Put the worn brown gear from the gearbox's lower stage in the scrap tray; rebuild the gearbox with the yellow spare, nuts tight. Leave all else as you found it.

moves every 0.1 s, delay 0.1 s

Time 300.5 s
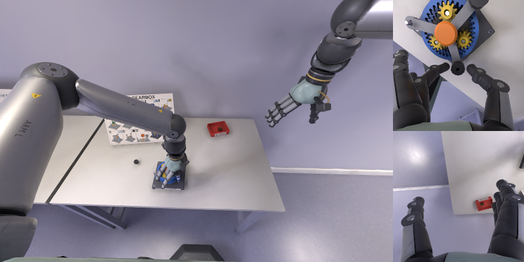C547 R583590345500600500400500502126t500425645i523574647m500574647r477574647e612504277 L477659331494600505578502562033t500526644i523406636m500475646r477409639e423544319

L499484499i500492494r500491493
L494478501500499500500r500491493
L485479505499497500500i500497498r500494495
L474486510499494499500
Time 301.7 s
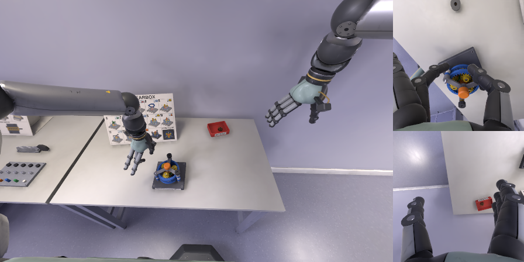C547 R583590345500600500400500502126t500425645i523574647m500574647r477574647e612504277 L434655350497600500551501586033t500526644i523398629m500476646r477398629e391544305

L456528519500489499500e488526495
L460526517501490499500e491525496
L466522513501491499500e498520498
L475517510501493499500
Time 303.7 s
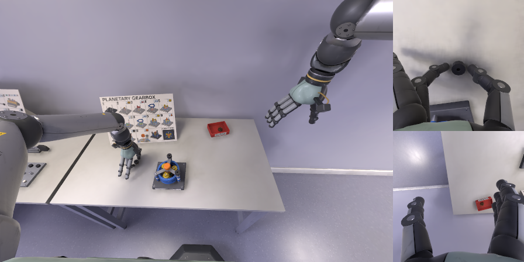C547 R583590345500600500400500502126t500425645i523574647m500574647r477574647e612504277 L413684360500600499533500594033t500526644i523398630m500476646r477398629e391565305

hold
Lt500499500m500501500
Lt500496500m500504500
hold
Lm500504500
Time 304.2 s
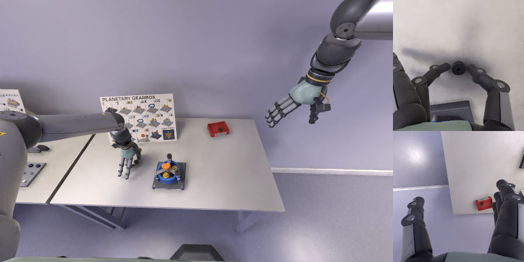C547 R583590345500600500400500502126t500425645i523574647m500574647r477574647e612504277 L413684360500600499533500594028t500524644i523398630m500478646r477398629e391565305

Lt500496500m500504500
Lm500504500
Lt500496500m500504500
Lt500501500m500501500
Lt500498499m500505498r500501501
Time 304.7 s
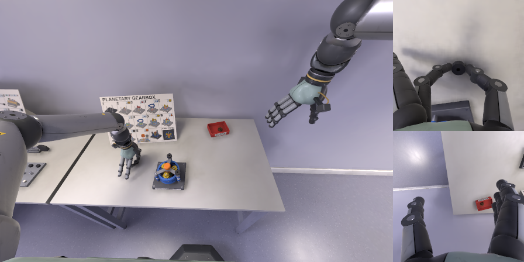C547 R583590345500600500400500502126t500425645i523574647m500574647r477574647e612504277 L413684360500600500533500594022t500521645i523398630m500481647r477398629e391565305

Lt500495498i500504503m500510496r500506505
Lt500492497i500507506m500512495
Lr500506505
Lt500492498i500506505m500510497r500506505
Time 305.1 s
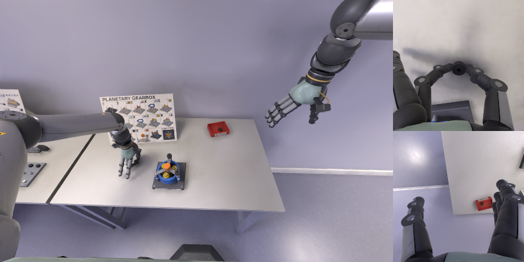C547 R583590345500600500400500502126t500425645i523574647m500574647r477574647e612504277 L413684360500600499533500594019t500520644i523403634m500483645r477403634e391565305

Li500506505r500506505
L500497499i500506505r500507505
L500489499m500511496r500506504
L501478498
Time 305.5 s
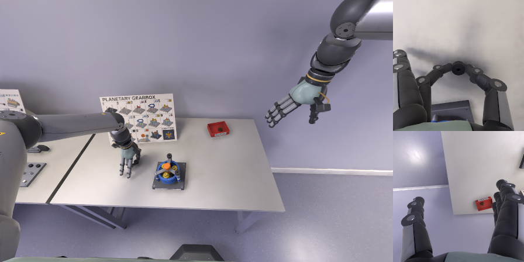C547 R583590345500600500400500502126t500425645i523574647m500574647r477574647e612504277 L413682360500600499533500594019t500520644i523410639m500482646r477410639e391563305

L505466495500498500500i500502501r500504502
L511458490500495500500r500504502
Re497500503 L520461483500491500500r500504502e492479495
L529467477500488500500r500505502
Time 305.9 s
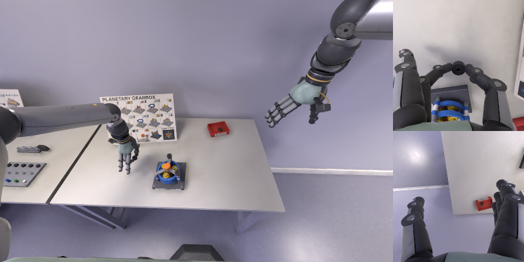C547 R583590345500600500400500502126t500425645i523574647m500574647r477574647e612504277 L420665355500600500523500597019t500520644i523416643m500483646r477415642e386554302

L533472473500486501500
L534475473499485500500r500505502
L535476472499484500500r500504502
L535477472499484500500
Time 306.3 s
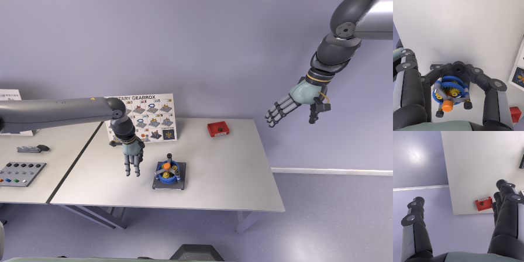C547 R583590345500600500400500502126t500425645i523574647m500574647r477574647e612504277 L433655345500600500504500600019t500520644i523416643m500483646r477420644e384550300

L535483472500484500500
L533490473500485500500e512495509
L527496478499488500500e513498510
L520501484499491500500
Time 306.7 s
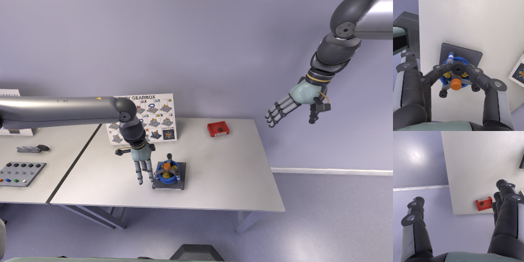C547 R583590345500600500400500502126t500425645i523574647m500574647r477574647e612504277 L447650334499600500482500598019t500520644i523416643m500483646r477422645e387548303

L511508490500495499500
L505512494500498499500
L501508497
hold
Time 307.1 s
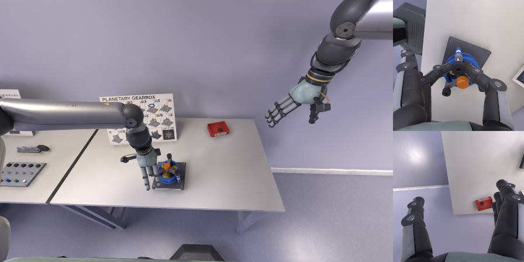C547 R583590345500600500400500502126t500425645i523574647m500574647r477574647e612504277 L450654331500600500477500597019t500520644i523416643m500483646r477422645e389551304

hold
hold
L500500499
L500501499
L501503500
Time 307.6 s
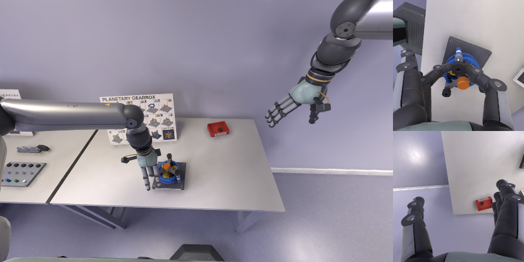C547 R583590345500600500400500502126t500425645i523574647m500574647r477574647e612504277 L450654331500600500477500597019t500520644i523416643m500483646r477422645e389551305

L500504500
L500505499
L500505499
L500505499
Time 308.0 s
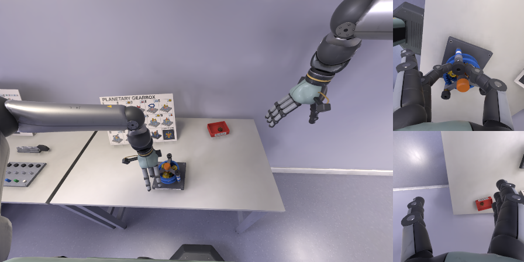C547 R583590345500600500400500502126t500425645i523574647m500574647r477574647e612504277 L450657331500600500477500597019t500520644i523416643m500483646r477422645e390553305

L499505498
L499504498
L500502499
hold
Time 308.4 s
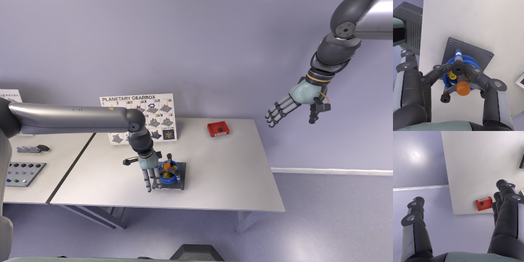C547 R583590345500600500400500502126t500425645i523574647m500574647r477574647e612504277 L450659331500600500477500597019t500520644i523416643m500483646r477422645e390554305

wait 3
L499499499
hold
hold
Lt500495499i500497498m500507498
Lt500499500i500499500m500502500
Lt500501500m500499500
hold
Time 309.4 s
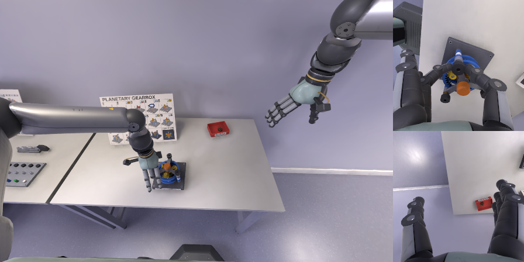C547 R583590345500600500400500502126t500425645i523574647m500574647r477574647e612504277 L450658331500600500477500597021t500520645i523416643m500481646r477422645e390554305

Lt500501500m500499500
Lt500501500i500501501
Lt500503500i500497498m500498500r500495498
Lm500498500
Lt500502500r500496498
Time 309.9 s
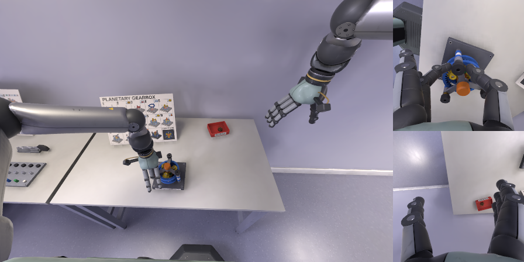C547 R583590345500600500400500502126t500425645i523574647m500574647r477574647e612504277 L450658331500600500477500597026t500523645i523416643m500479646r477419644e390554305

Li500490493m500498500r500489493
L499499499i500485490r500487492
L499499501t500501500r500487491
L496500504i500491493r500489492
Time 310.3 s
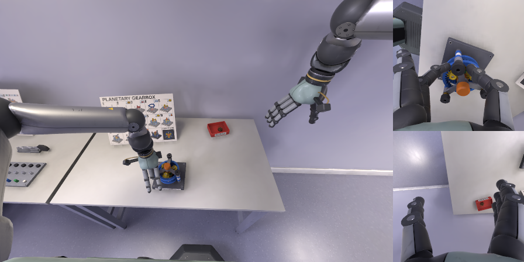C547 R583590345500600500400500502126t500425645i523574647m500574647r477574647e612504277 L450658332500600500477500597028t500524645i523407637m500478646r477407637e390554305

L485500508i500496497r500491493
L479499503i500496497
L489499483
L505500470i500496496
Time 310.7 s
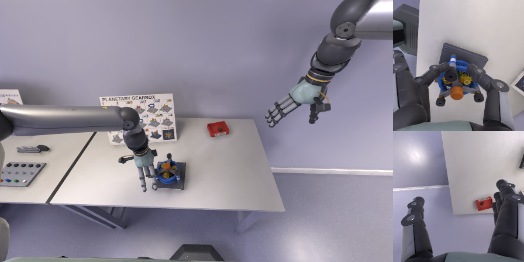C547 R583590345500600500400500502126t500425645i523574647m500574647r477574647e612504277 L445659331500600500477500597030t500525645i523403634m500477647r477398630e385554302

L515500488i500496496e512499508
L521499509
L526499506
L526499501i500496497
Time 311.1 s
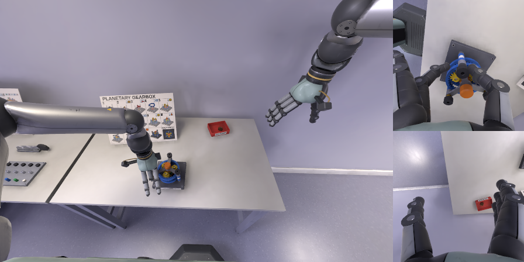C547 R583589346500600500400500502126t500425645i523574647m500574647r477574647e612504277 L453658330500600500477500597033t500528645i523403634m500477646r477398630e391553306

L512499515t500496499
L495499526
L484499508t500499500i500496496
L478500489
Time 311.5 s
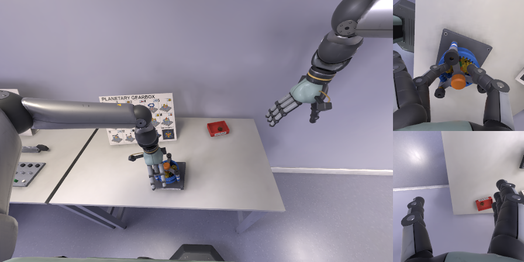C547 R583589345500600500400500502126t500425645i523574647m500574647r477574647e611504276 L453658335500600500477500597030t500525645i523400632m500477647r477398630e393553307

L472500492i500496497
L473500498
L488500482m500505499
L506500471m500502500e498499498
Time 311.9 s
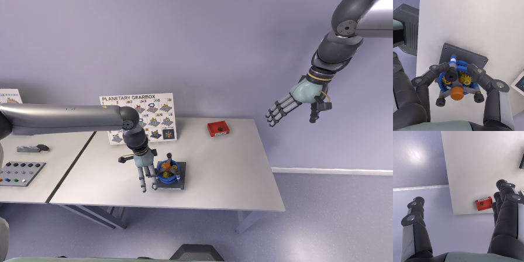C547 R583589346500600500400500502126t500425645i523574647m500574647r477574647e612504277 L445658331500600500477500597030t500525645i523398629m500477646r477398630e386553302

L516499489
L521499509
L525500505
L525499500
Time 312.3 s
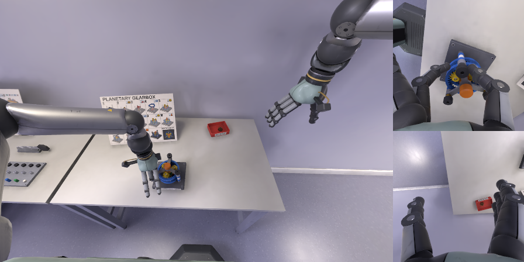C547 R583590346500600500400500502126t500425645i523574647m500574647r477574647e612504277 L453659330500600500477500597032t500528645i523397629m500477647r477398630e391554306

L510499515t500497499
L495499526t500496499
L485499508t500498500
L479499490t500499500
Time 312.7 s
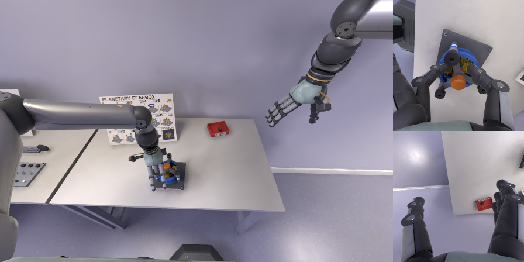C547 R583590345500600500400500502126t500425645i523574647m500574647r477574647e612504276 L453658335501600500477500597030t500525645i523397629m500477647r477398630e393554307

L471500492
L473500497
L489500482e490497492
L505500471
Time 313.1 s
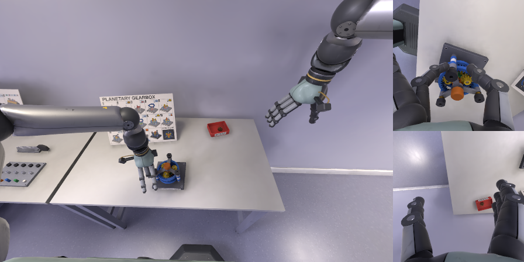C547 R583589346500600500400500502126t500425645i523574647m500574647r477574647e612504277 L445658331501600500477500597030t500524645i523397629m500477647r477398630e386553302

L515499489
L521498509
L526499505
L525500500
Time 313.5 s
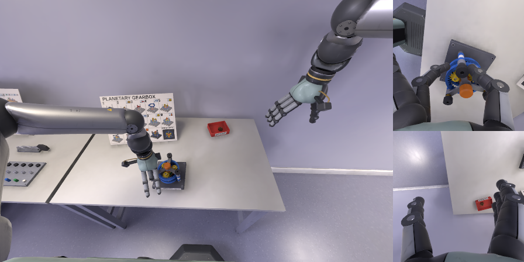C547 R583589346500600500400500502126t500425645i523574647m500574647r477574647e612504277 L453658330500600500477500597032t500527646i523397629m500477647r477398630e392553306

L511500515
L495499526
L484499508
L478500489
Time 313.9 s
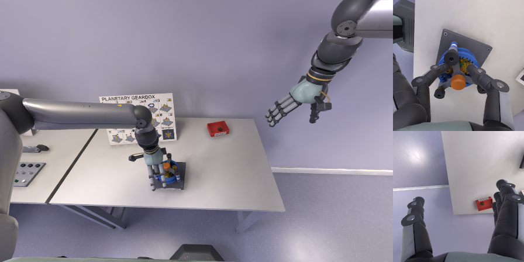C547 R583589345500600500400500502126t500425645i523574647m500574647r477574647e611504276 L453658335501600500477500597030t500525645i523397629m500477647r477398630e393553307

L471500492
L473500497
L489500482e490497492
L506500471
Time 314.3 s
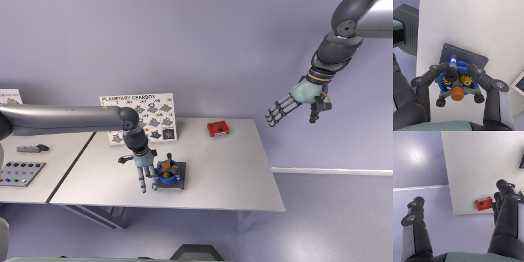C547 R583589346500600500400500502126t500425645i523574647m500574647r477574647e612504277 L445658331501600500477500597030t500525645i523397629m500477647r477398630e386553302

L516499489
L521499508
L526499505
L526499501500501500500
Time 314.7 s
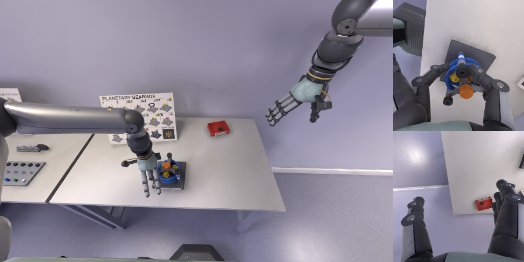C547 R583588346500600500400500502126t500425645i523574647m500574647r477574647e612504277 L453658330500600500477500597033t500528646i523397629m500477647r477398630e392553306

L511500515
L494499526
L484499508
L478499489
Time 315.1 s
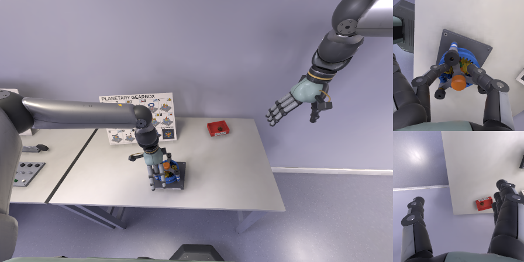C547 R583589345500600500400500502126t500425645i523574647m500574647r477574647e611504276 L453658336500600500478500598030t500525645i523397629m500477647r477398630e393553307

L471500492
L473500498
L488500482500500500500e489496492
L506500471e497499498
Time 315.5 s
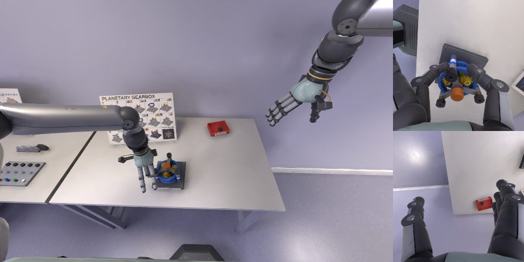C547 R583589346500600500400500502126t500425645i523574647m500574647r477574647e612504277 L445659331500600500478500597030t500525645i523397629m500477647r477398630e386553302

L516499489e509502507
L521500508e520501515
L526499505e522500516
L527499495
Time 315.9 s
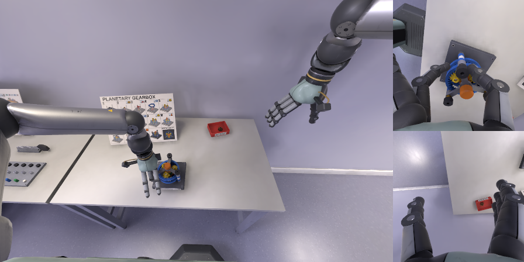C547 R583590345500600500400500502126t500425645i523574647m500574647r477574647e612504277 L454659329500600500478500597033t500528646i523397629m500477647r477398630e392553306

L516500492
L505499494t500496499
hold
L499499499t500499500
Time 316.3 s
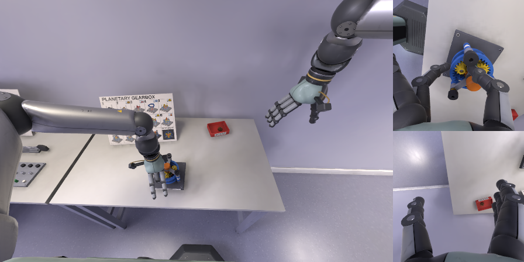C547 R583590345500600500400500502126t500425645i523574647m500574647r477574647e612504277 L456659328500600500478500597030t500525645i523397629m500477647r477398630e394554308

L498499506
L494499523
L490498530
L485498508
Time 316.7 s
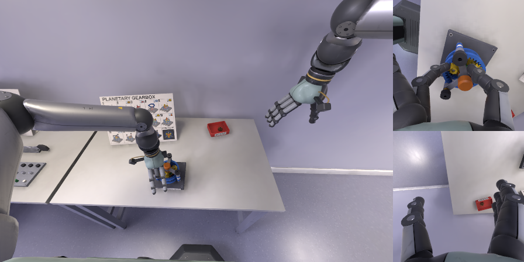C547 R583590346500600500400500502126t500425645i523574647m500574647r477574647e612504277 L454659336500600500478500597029t500524645i523397629m500477647r477398630e395554308

L480499489
L472500491
L472499496
L487500482m500506498
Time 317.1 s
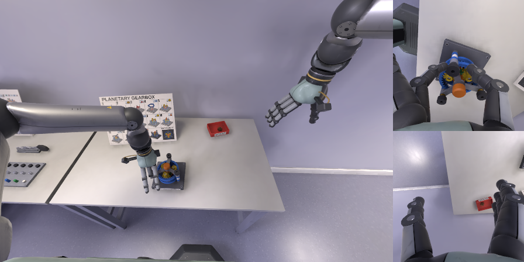C546 R583589345500600500400500502126t500425645i523574647m500574647r477574647e612504277 L445658334500600500478500597031t500524645i523397629m500475647r477398630e387553303

L505501471m500503499
L515500489m500501500e511498508
L521499509m500499500e520499515
L526499505e521501516
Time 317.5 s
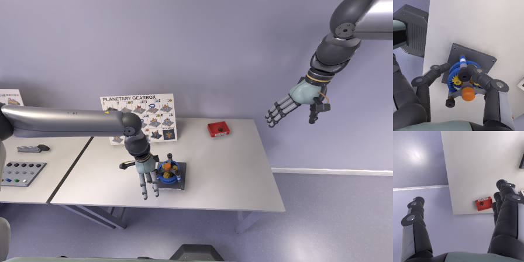C547 R583590346500600500400500502126t500425645i523574647m500574647r477574647e612504277 L451659330500600500477500597031t500526645i523397629m500478646r477398630e390553305

L526499500
L511499515
L494499526t500497499
L484498508
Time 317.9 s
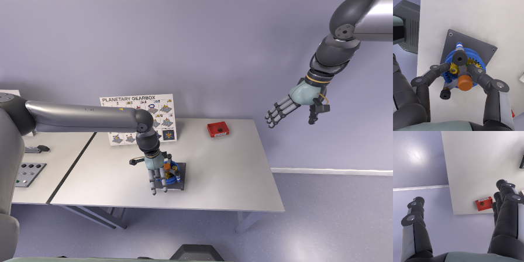C547 R583591345500600500400500502126t500425645i523574647m500574647r477574647e612504277 L454660335499600500478500597030t500525645i523397629m500477646r477398630e394555308

L478499490
L472500492m500501500
L474500497
L489500482m500505499
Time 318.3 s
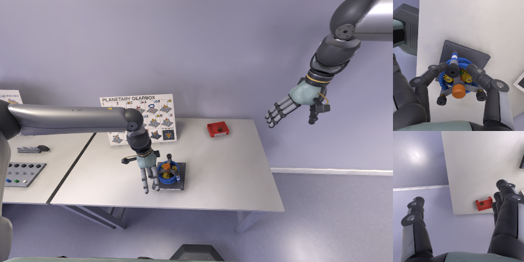C547 R583591345500600500400500502126t500425645i523574647m500574647r477574647e612505277 L445660334500600500478500597031t500524645i523397629m500475647r477398630e387554303

L505500471m500502500
L516499489e510500507
L521499509t500501500e520497516
L526499506
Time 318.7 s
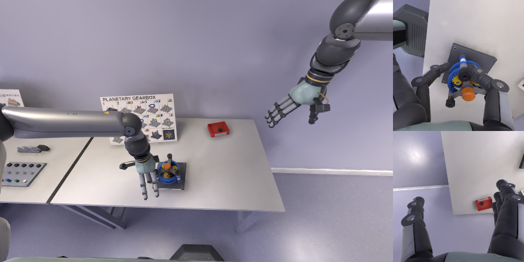C547 R583590346500600500400500502126t500425645i523574647m500574647r477574647e613504277 L450660329500600500477500597031t500526645i523397629m500477647r477398630e390554305

L526499500t500499500
L511500515
L495499526t500497500
L484499508
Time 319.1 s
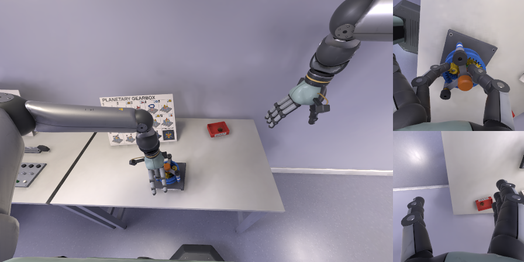C547 R583591345500600500400500502126t500425645i523574647m500574647r477574647e612504277 L454660336500600500478500597030t500525645i523397629m500477647r477398630e394555308

L478500489
L472500493
L473499498
L489500482m500505499
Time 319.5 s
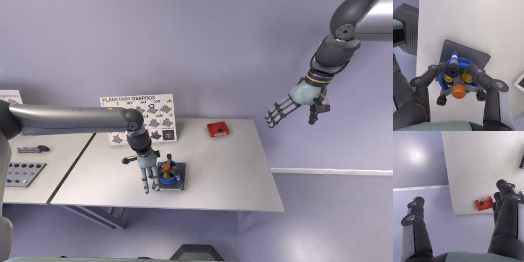C547 R583591346500600500400500502126t500425645i523574647m500574647r477574647e612505277 L445660334500600500478500597031t500524645i523397629m500475647r477398630e387555304

L506500471
L516499489m500501500e509500507
L521499508e519498515
L526499505e524500516
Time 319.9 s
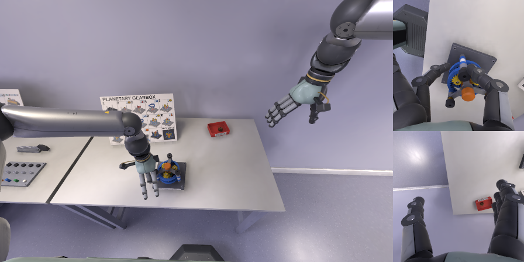C547 R583589346500600500400500502126t500425645i523574647m500574647r477574647e612504277 L450659329500600500477500597031t500526646i523397629m500478647r477398630e390553305

L526499500m500499500
L510500515t500497499
L494499526t500497499
L484499509
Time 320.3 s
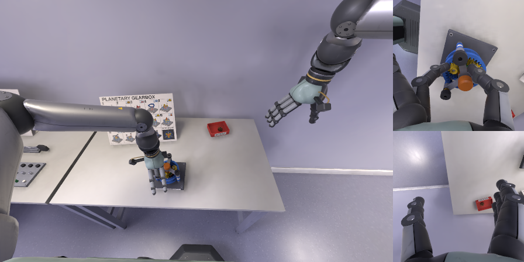C547 R583590345500600500400500502126t500425645i523574647m500574647r477574647e612504277 L454659335499600500478500597030t500525645i523397629m500477647r477398630e394554308

L479500489
L472500492m500501500
L474500498m500504499
L488500482m500505499
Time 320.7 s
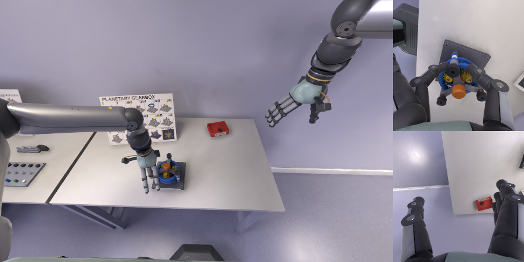C547 R583589345500600500400500502126t500425645i523574647m500574647r477574647e612504277 L445659334500600500478500597031t500524645i523397629m500475647r477398630e387554303

L505500470
L516499489m500501500e510498508
L521499509
L526499506m500499500
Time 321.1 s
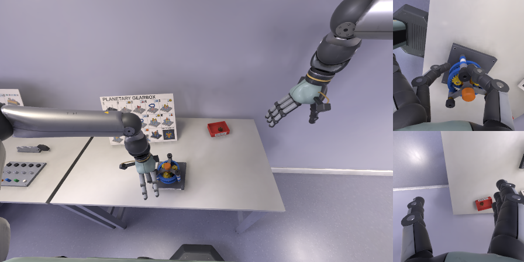C546 R583590346500600500400500502126t500425645i523574647m500574647r477574647e612504277 L450660329499600500477500597030t500526645i523397629m500478647r477398630e390554305

L526500500t500499500
L511500515
L494498526t500497499
L484498508t500499500
